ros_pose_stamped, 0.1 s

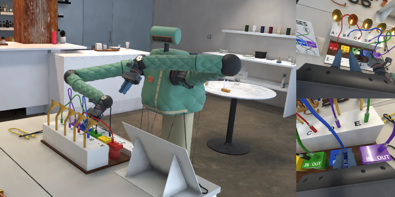R 745 13 110, 81 8 -58, 9 -100 0, 13. L 647 252 364, 64 -1 -77, 0 -100 1, 23. Base. Camera 1754 1642 780, -66 -71 -25, -74 67 6
right_pose: {position: {x: 0.7446, y: 0.0126, z: 0.1105}, orientation: {x: -0.889, y: -0.039, z: -0.456, w: 0.023}}
right_gripper: {position: 0.0126}
left_pose: {position: {x: 0.6469, y: 0.2524, z: 0.3640}, orientation: {x: 0.941, y: 0.001, z: 0.338, w: 0.004}}
left_gripper: {position: 0.0228}
base: {forward: 0.0000, left: 0.0000, turn_left: 0.000}

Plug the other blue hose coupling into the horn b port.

right_pose: {position: {x: 0.7437, y: 0.0124, z: 0.1105}, orientation: {x: -0.889, y: -0.039, z: -0.456, w: 0.022}}
right_gripper: {position: 0.0266}
left_pose: {position: {x: 0.6469, y: 0.2524, z: 0.3638}, orientation: {x: 0.941, y: 0.001, z: 0.338, w: 0.004}}
base: {forward: 0.0000, left: -0.0001, turn_left: 0.000}
